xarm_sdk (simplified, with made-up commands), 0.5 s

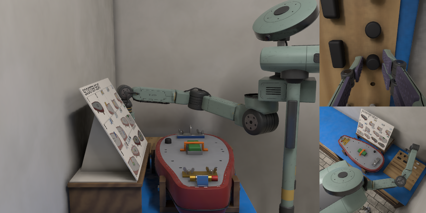R 845 22 34, 0 1 -100, 93 36 0, 34. Base. Camera 68 1431 451, 39 -91 -15, -92 -39 -2
arm.set_servo_cartesian([844.5, 21.9, 33.6, 179.8, -0.3, 111.0])
arm.set_gripper_position(241)
base.move(0.0, 0.0, 0.0)

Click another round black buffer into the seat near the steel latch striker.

arm.set_servo_cartesian([844.6, 22.0, 33.1, 179.8, -0.3, 111.0])
arm.set_gripper_position(71)
